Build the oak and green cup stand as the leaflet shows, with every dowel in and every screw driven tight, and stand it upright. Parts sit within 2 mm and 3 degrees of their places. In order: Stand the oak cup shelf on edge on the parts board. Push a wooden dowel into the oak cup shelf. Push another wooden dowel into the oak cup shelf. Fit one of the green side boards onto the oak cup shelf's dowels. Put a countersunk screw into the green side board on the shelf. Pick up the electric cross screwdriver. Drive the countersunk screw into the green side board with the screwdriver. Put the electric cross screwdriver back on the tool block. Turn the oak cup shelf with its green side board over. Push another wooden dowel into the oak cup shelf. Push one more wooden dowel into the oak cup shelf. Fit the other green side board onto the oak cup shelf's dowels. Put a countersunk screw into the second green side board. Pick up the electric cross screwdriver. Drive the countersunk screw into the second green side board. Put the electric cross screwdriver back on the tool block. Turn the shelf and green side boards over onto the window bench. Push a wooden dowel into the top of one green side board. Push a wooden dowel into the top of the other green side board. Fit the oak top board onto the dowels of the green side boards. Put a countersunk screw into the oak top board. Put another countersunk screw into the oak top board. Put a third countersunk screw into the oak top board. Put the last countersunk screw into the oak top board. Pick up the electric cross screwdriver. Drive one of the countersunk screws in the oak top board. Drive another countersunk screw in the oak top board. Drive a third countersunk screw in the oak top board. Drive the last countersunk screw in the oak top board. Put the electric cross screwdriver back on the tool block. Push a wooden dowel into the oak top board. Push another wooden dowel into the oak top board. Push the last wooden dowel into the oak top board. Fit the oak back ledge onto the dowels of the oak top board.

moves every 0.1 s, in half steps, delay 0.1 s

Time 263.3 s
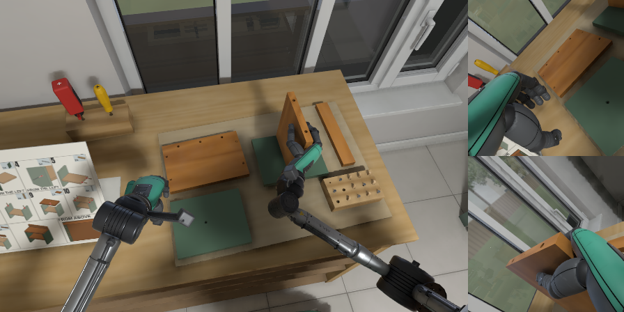C560 R542670372474504596596495527012t514536623i518563625m504563625r487561622l472561609e600694280 L461674318500600500498500400050t515486624i521421625m504421625r487420621l472419609e434634213

R501504498500500500500t502511496i501494498m500498499r500499500l501500500 L501498498
Rt500499500i499501500m500501500r500500499l500501500
Ri498502500m500501500r500501500
Rt500499500i499502500m500502500r500502500l499502500
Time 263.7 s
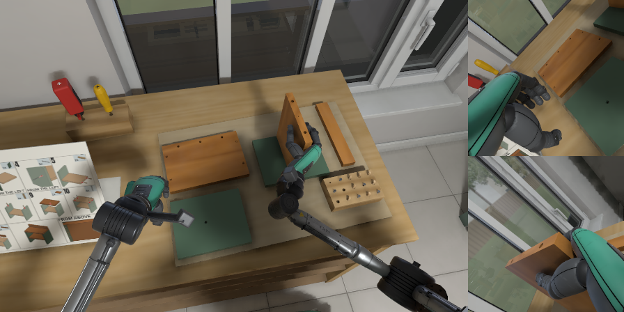C560 R541671372473504596596495527014t515534623i519564625m504563625r487562622l473561609e600694280 L461674318500600500498500400050t515486624i521421625m504421625r487420621l472419609e434634213

Rt500499500i499502500m500502500r500502500l500503500
Rt500493500i500505500m500505500r500507500l500507500
Rt500485500i501511500m500511500r500511500l501511500
Ri502510500r501511500l500511500
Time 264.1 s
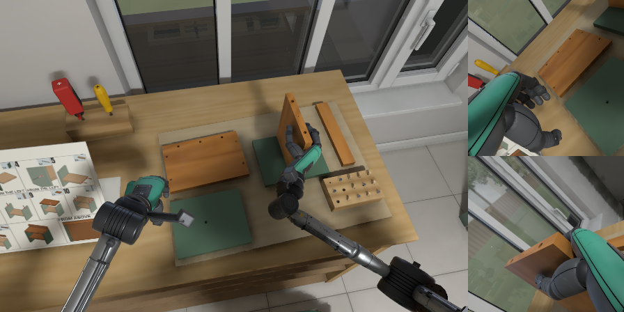C560 R541672372473504596596495527020t514531624i518567625m504566625r487565622l472565609e600695280 L461674318500600500498500400050t515486624i521421625m504421625r487420621l472419609e434634213

Ri502506500m500506500l500509500
Ri502501500
hold
hold
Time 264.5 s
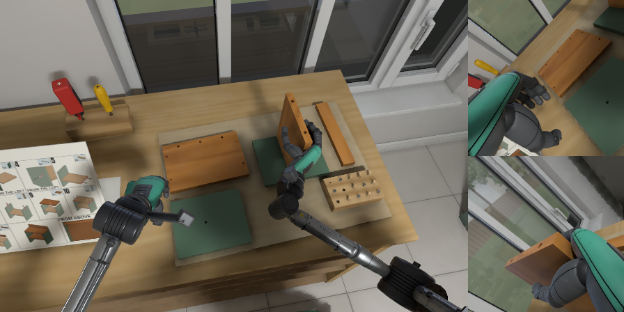C560 R541672372473504596596495527042t514518624i520576625m504576625r488576622l472577610e600695280 L461674318500600500498500400050t515486624i521421625m504421625r487420621l472419609e434634213

Rt501500501
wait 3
R500500500
R499500502
hold
hold
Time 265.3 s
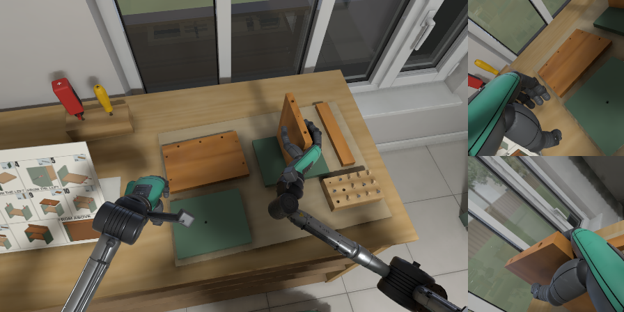C560 R541672372473504596596495527042t515518625i521576625m504576625r488576622l472578610e600694280 L461674318500600500498500400050t515486624i521421625m504421625r487420621l472419609e434634213

hold
R509498468
R518496436e531524475
R523496417e537526469
R523496417e534524467
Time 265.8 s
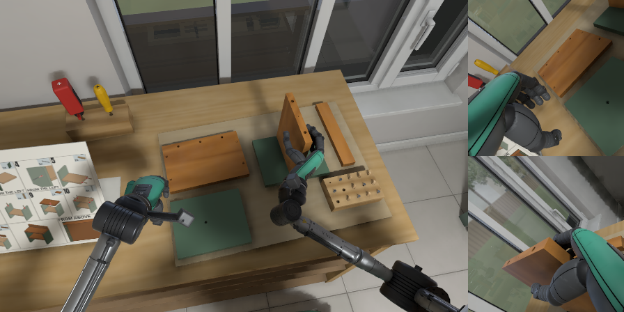C560 R543671366473505596596495527042t515518625i521576625m504576625r488576622l472578610e603697277 L461674318500600499498499400050t515486624i521421625m504421625r487420621l472419609e434634213

R522496419e530522465
R521496425e526520467
R512498453e516510479
R505498482
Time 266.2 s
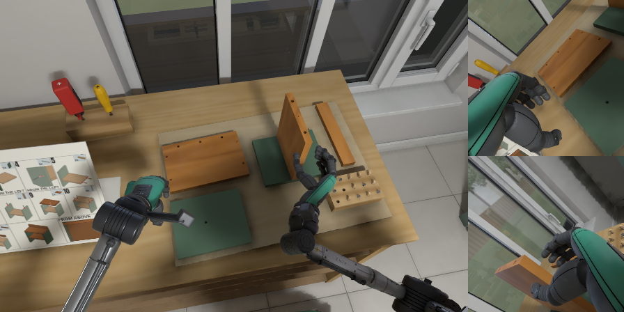C560 R548671350473505596596495528042t515518625i521576625m504576625r488576622l472578610e610702270 L461674318500600500498500400050t515486624i521421625m504421625r487420621l472419609e434634213

hold
hold
hold
Rt500497501i500504502m500502501r500499500
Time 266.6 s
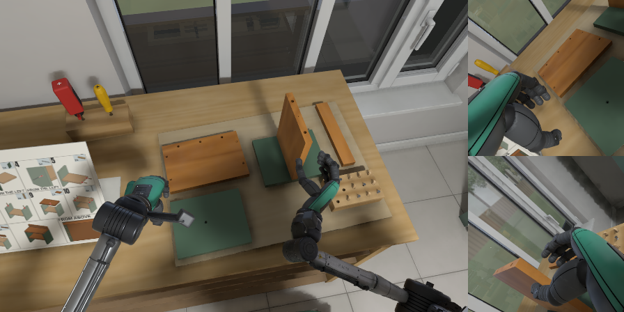C560 R548671347473504596596495527042t515518625i521576625m504576625r488576622l472578610e611702269 L461674318500600500498500400050t515486624i521421625m504421625r487420621l472419609e434634213

Rt500488501i501514502m501509501r500486494l501494499
Rt500478500i502520501m501520501r501468475l504476491
Rt500475498i502524498m502526500r502466456l507462470
Rt500481497i502517497m502521499r501481458l505470456
Rr501495473l503486464
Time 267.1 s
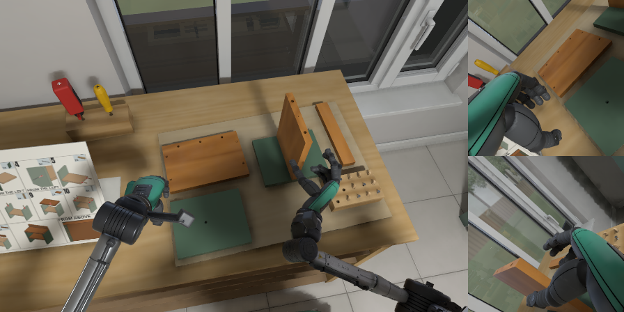C560 R548671347473504596596495527083t515498625i523597626m505595627r489545597l477552599e611702269 L461674318500600500498500400050t515486624i521421625m504421625r487420621l472419609e434634213

Rr501500490l500499480
Rr500500498
Rm500501500r500500498l500501497
Rr500500498
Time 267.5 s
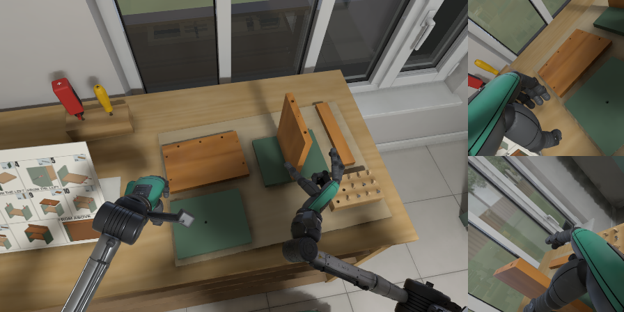C560 R548671347473504596596495527096t515488623i524606624m506606625r490540570l479538562e611702269 L461674318500600500498500400050t515486624i521421625m504421625r487420621l472419609e434634213

Rl500500499
R500488500r500500498 L500486500
R500464500r500500498 L500462500
R500444500 L501444498
R500438500 L501440498
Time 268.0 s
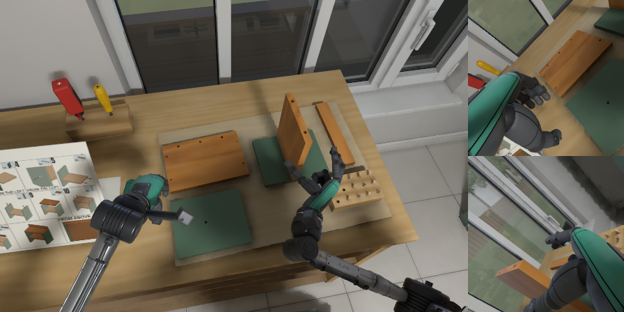C560 R548667347473504596596495527096t515488623i524606624m506606625r490540567l478539560e610702270 L461670318500600500498500400050t515486624i521421625m504421625r487420621l472419609e434634213

R500454500 L500452500
R500476500 L500476500500500500500
R500494500
hold
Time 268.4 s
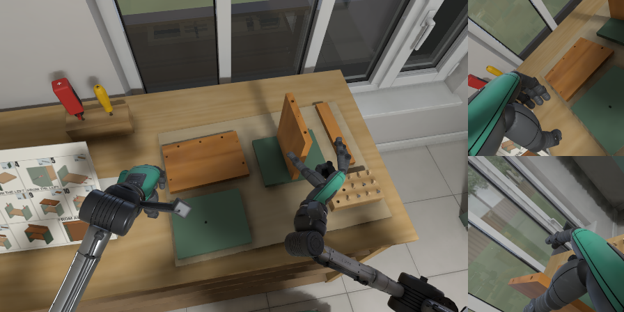C560 R548658347473505596596495527096t515488623i524606624m506606625r490540567l478539560e606700272 L461661318500600500498500400050t515486624i521421625m504421625r487420621l472419609e434633215

hold
B500503501
B500511501
B500519500
B500521499
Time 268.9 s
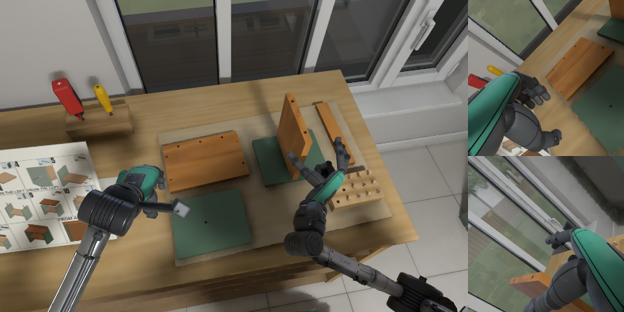C560 R547658347473504596596496527096t515488623i524606624m506606625r490540567l478539560e605700272 L460661317500600500498500400050t515486624i521421625m504421625r487420621l472419609e432633214

B500514500
hold
hold
hold
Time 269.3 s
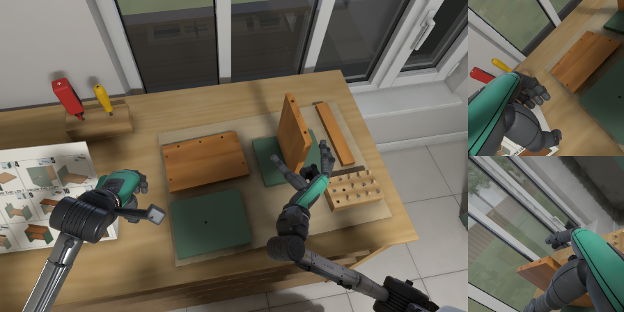C560 R539658345473504596596494527096t515488623i524606624m506606625r490540567l478539560e599700270 L451662315501600500498500400050t515486624i521421625m504421625r487420621l472419609e426633212

hold
hold
L494502498
hold
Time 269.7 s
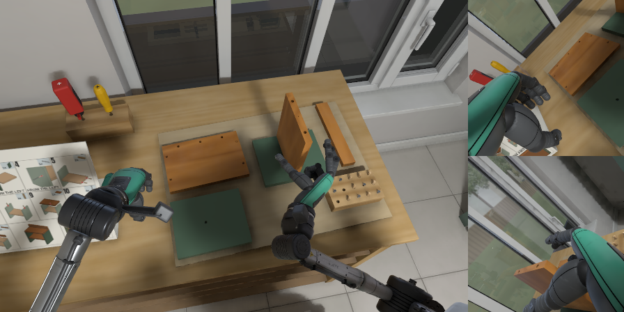C560 R541658346473504596596495527096t515488623i524606624m506606625r490540567l478539560e599700270 L453661316500600500498500400050t515486624i521421625m504421625r487420621l472419609e426633213

hold
hold
hold
hold
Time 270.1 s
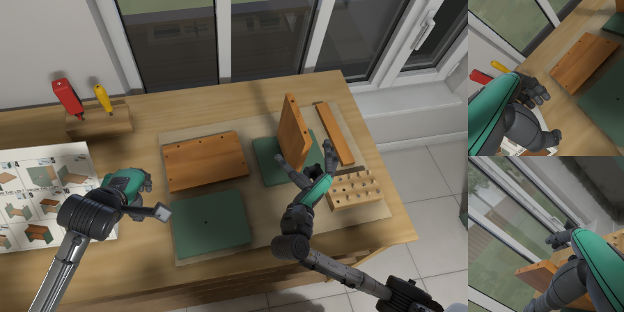C560 R541658346473504596596495527096t515488623i524606624m506606625r490540567l478539560e599700270 L454661316500600500498500400050t515486624i521421625m504421625r487420621l472419609e426633213

hold
hold
hold
hold
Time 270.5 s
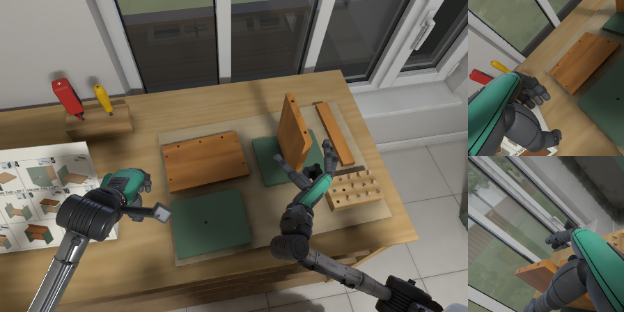C560 R541658345473504596596495527096t515488623i524606624m506606625r490540567l478539560e599700270 L453661316500600500498500400050t515486624i521421625m504421625r487420621l472419609e426633213

hold
R501500498499498497500t500502501i500497501m500499500
R511508498498490489500t500512502i500491501m500494500
R521514497494480480500t500517502i500486501m500488500
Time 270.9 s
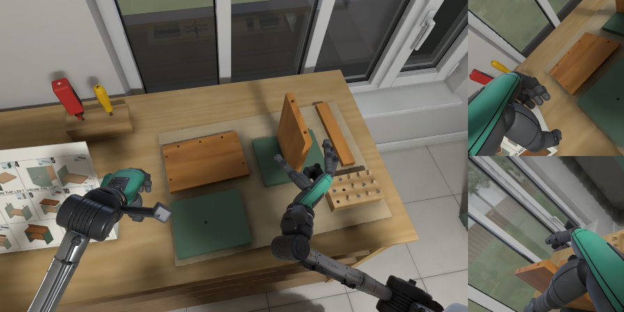C560 R541658345472505596596494528096t515489623i524604625m506606625r490540567l478539560e599700270 L453661316500600500498500400050t515486624i521421625m504421625r487420621l472419609e426633213

R529518495493474474500i500488500m500488500
R529518495491474473500t500509500i500489500m500488500
R527518496493474471500t500509499i500488500m500488500
R525518495493474471500t500511499i500488500m500488500
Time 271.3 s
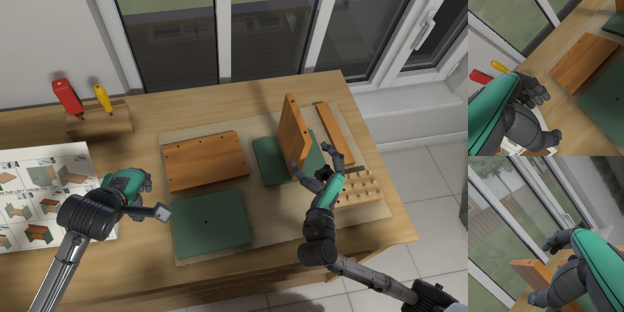C560 R546663344457516589586479545068t515506625i524588626m506591625r490540567l478539560e614701268 L454661316500600500498500400050t515486624i521421625m504421625r487420621l472419609e426633213

R525518495493474471500t500511500i500489500m500488500e585478498
R527518496491474473500t500511500i500488500m500488500e585472501
R525516498493474474500t500510500i500488500m500488500e583466497
R525516498493474474500t500509500i500488500m500488500e582460496
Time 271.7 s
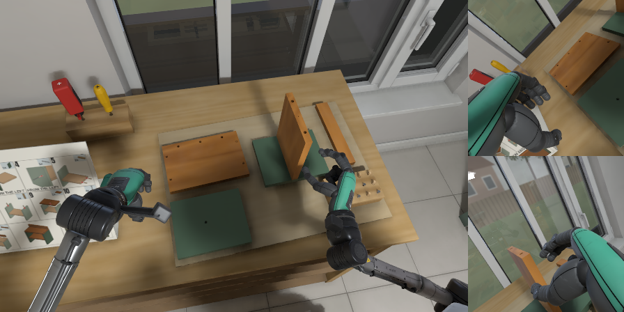C560 R551667343446531578570465562039t515519625i524572626m506575625r490540567l478539560e632697268 L453661316500600500498500400050t515486624i521421625m504421625r487420621l472419609e426633213

R524516496491474473500t500509500i500494500m500489500
R524518496493474471500t500505500i500496500m500494500
R525518498493474471500t500504500m500496500
R525518498491474473500t500501500i500498500r500501499
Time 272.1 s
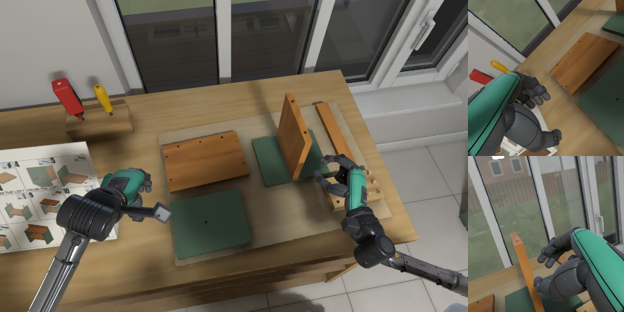C560 R555672342440546566549456575020t515528625i524563626m506563626r490540567l478539560e648688267 L453661316500600500498500400050t515486624i521421625m504421625r487420621l472419609e426633213

R524516496491474473500r500501498l501500499
R524516496493474471500t500501500r500500499l501500500
R524516496493474471500t500502500
R523518498491474473500r500500501
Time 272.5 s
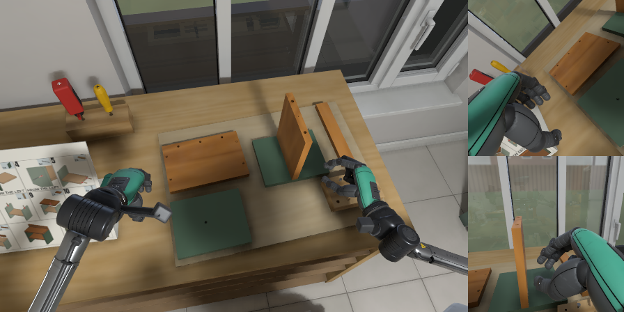C560 R561676341440562552525453585017t515529625i524562626m506562626r490540565l479539559e662674267 L453661316500600500498500400050t515486624i521421625m504421625r487420621l472419609e426633213

R523518498491474473500
R523516498491474473500
R523516498493474474500
R523518498491474473500
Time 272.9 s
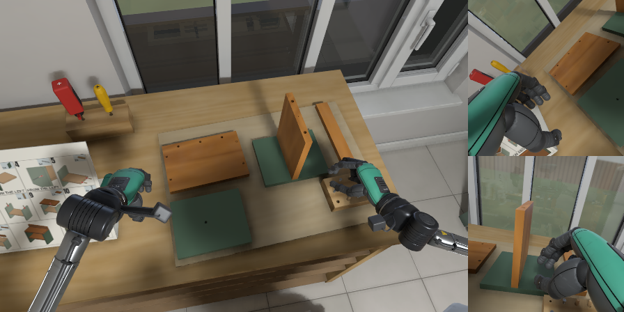C560 R565680340446575537499455590016t515531625i524562626m506562626r490540566l479539560e670658266 L453661316500600500498500400050t515486624i521421625m504421625r487420621l472419609e426633213

R521518497493474471500
R521518497493474471500
R521518497491474473500
R521518497491474473500
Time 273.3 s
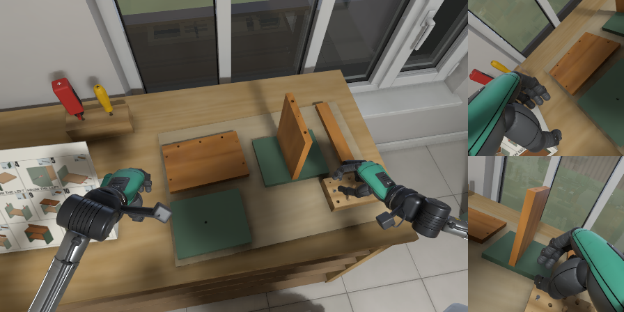C560 R570685339457587524474463589016t515531625i524562626m506562626r490540566l479539560e673648266 L453661316500600500498500400050t515486624i521421625m504421625r487420621l472419609e426633213

R519518496491474473500
R520520494493472471500
R519520496493472471500
R519520496491474473500
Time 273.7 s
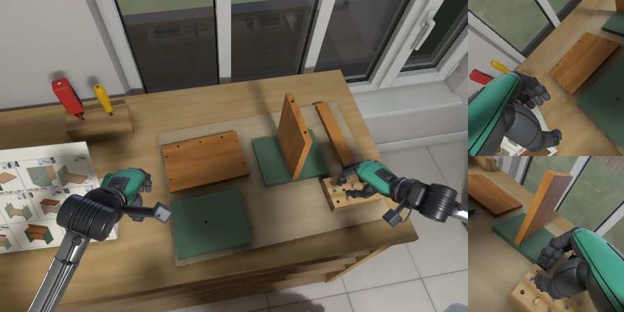C560 R574689338470594513453473584016t515531625i524562626m506562626r490540566l479539560e673646266 L453661316500600500498500400050t515486624i521421625m504421625r487420621l472419609e426633213

R518520495491474473500
R519520496493474471500
R519520496493474471500
R518518495493476474500
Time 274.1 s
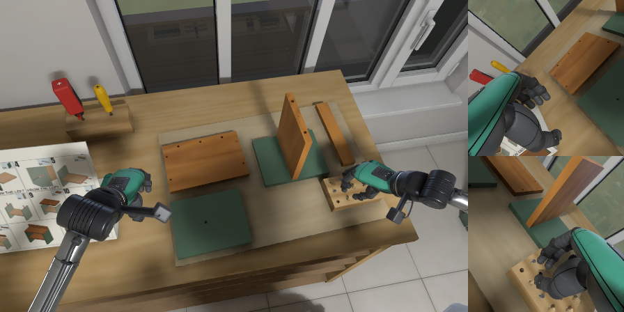C560 R579694337490599503432491573016t515531625i524562626m506562626r490540566l479539560e671648269 L453661316500600500498500400050t515486624i521421625m504421625r487420621l472419609e426633213

R511512495495484485500
R506504499499494494500
hold
hold
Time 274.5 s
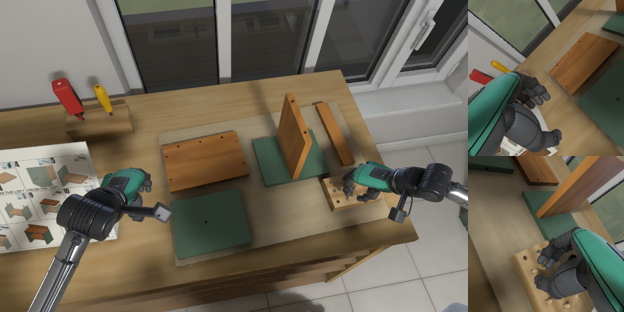C560 R582696336500600500425500567016t515531625i524562626m506562626r490540566l479539560e670650272 L453661316500600500498500400050t515486624i521421625m504421625r487420621l472419609e426633213

R496518502
R493534503
R494538501
R500528500
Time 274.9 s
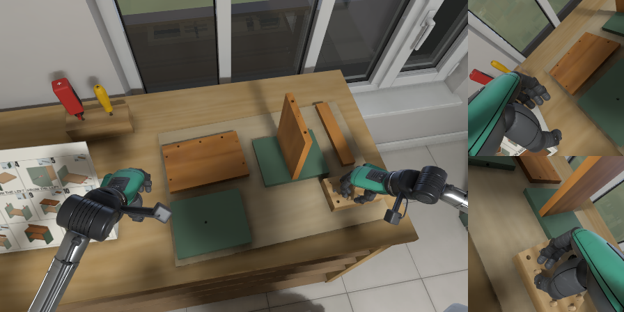C560 R581701337500600500425500567016t515531625i524562626m506562626r490540566l479539560e669652272 L453661316500600500498500400050t515486624i521421625m504421625r487420621l472419609e426633213

R501518498
hold
hold
Rt500503500i500496500m500497500
Rt500505500i500494500m500494500
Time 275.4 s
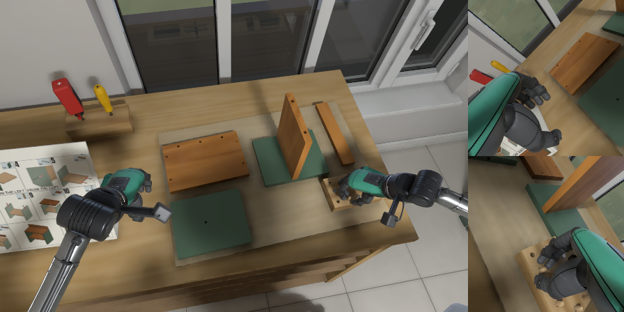C560 R581704336500600500425500567016t515531625i524562626m506562626r490540566l479539560e669653272 L453661316500600500498500400050t515486624i521421625m504421625r487420621l472419609e426633213

Rt500505500i500494500
Rt500505500i500494500m500494500
Rt500505500i500494500m500494500
Rt500505500m500494500
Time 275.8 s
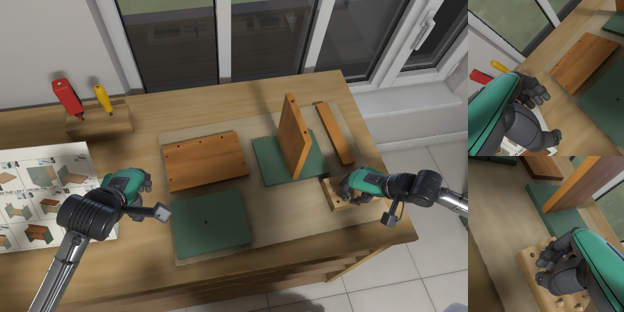C560 R581704336500600500425500567004t515536625i524555626m506556626r490540566l479539560e669653272 L453661316500600500498500400050t515486624i521421625m504421625r487420621l472419609e426633213

Rt500502499m500498499
Ri499498499r500500499l500500499
R500498500
R500490500r500500498
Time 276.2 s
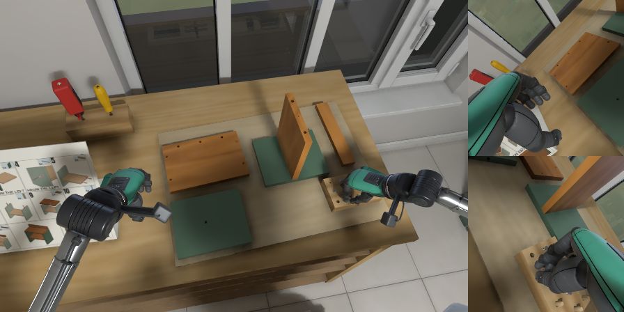C560 R581704337500600500426500567000t515538625i524552626m507553626r490540566l479539560e669653272 L453661316500600500498500400050t515486624i521421625m504421625r487420621l472419609e426633213

R500480500l500500499
R500476500
R500472500
R499458502
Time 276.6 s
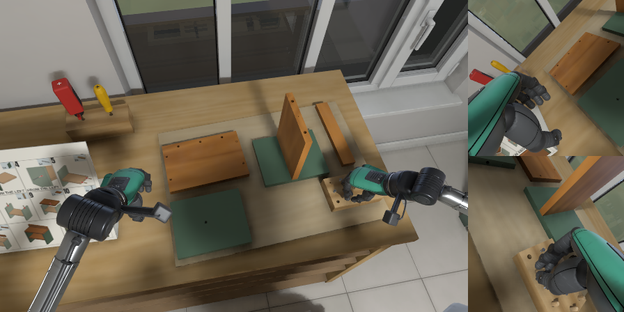C560 R581701337500600500425500567000t515538624i524552626m506553625r490540564l479539558e669652272 L453661316500600500498500400050t515486624i521421625m504421625r487420621l472419609e426633213

R495444508
R481436526e478506533
R468436546e459518555
R457436558
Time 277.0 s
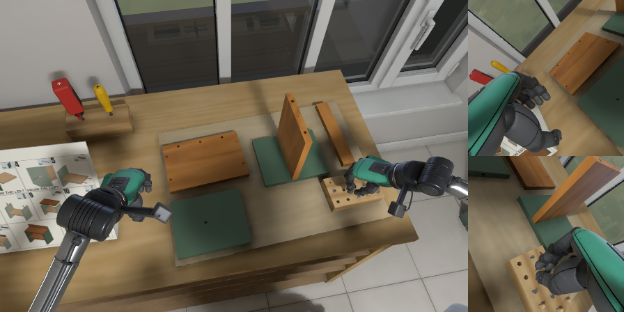C560 R579690339500600500426499567000t515538624i524552626m506553625r490540564l479539558e667652275 L453661316500600500498500400050t515486624i521421625m504421625r487420621l472419609e426633213

R453436565
R452436566
R452436566
R451436564
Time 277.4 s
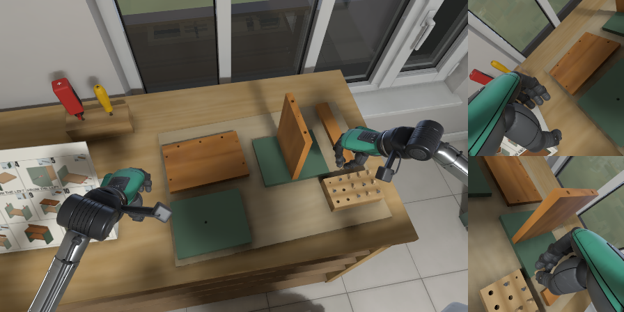C560 R570677352500600500425500567000t515538624i524552626m506553625r490540564l479539558e654656290 L453661316500600500498500400050t515486624i521421625m504421625r487420621l472419609e426633213

R451436564
R448438564
R446440565
R442442563
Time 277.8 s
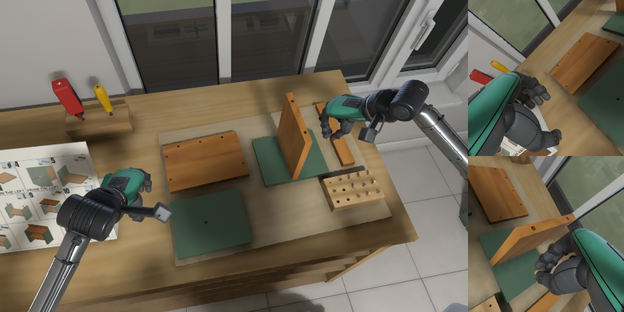C560 R560664365500600499425500566000t515538624i524552626m506553625r490540564l479539558e637652302 L453661316500600500498500400050t515486624i521421625m504421625r487420621l472419609e426633213

R441442561
R439444560
R441450557
R450468546
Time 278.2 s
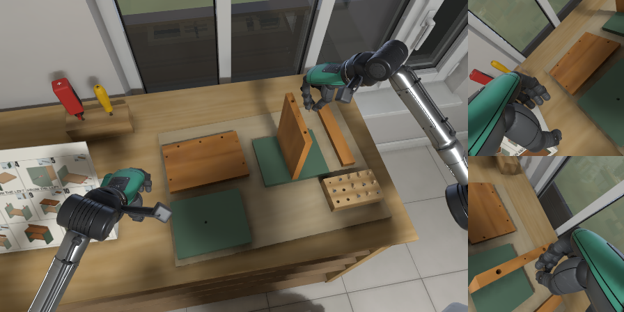C560 R547652378500600499425501566000t515538624i524552626m506553625r490540564l479539558e618641309 L453661316500600500498500400050t515486624i521421625m504421625r487420621l472419609e426633213

R465488535
R481514521
R495532511
R502528504
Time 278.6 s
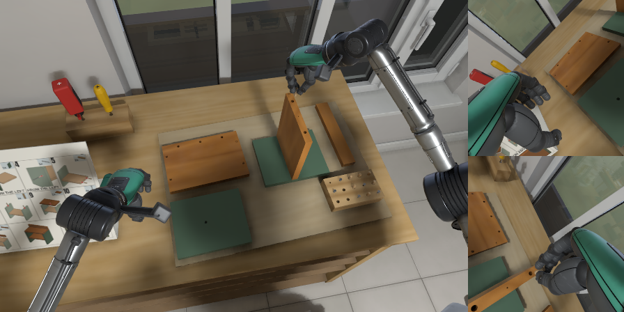C560 R539648385500600499425501566000t515538624i524552626m506553625r490540564l479539558e605634310 L453661316500600500498500400050t515486624i521421625m504421625r487420621l472419609e426633213

hold
hold
hold
R498502499
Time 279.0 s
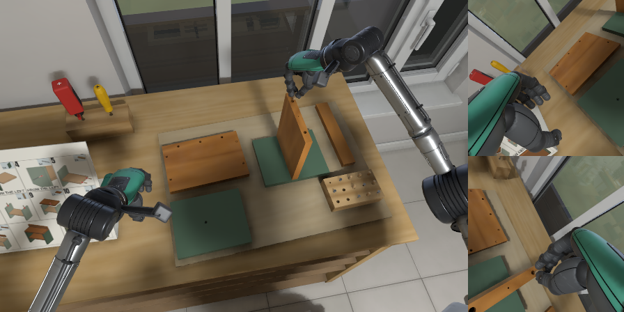C560 R539652386500600500425500567000t515538624i524552626m506553625r490540564l479539558e606637310 L453661316500600500498500400050t515486624i521421625m504421625r487420621l472419609e426633213

R497504498
R498504496
R498504496
R499506497
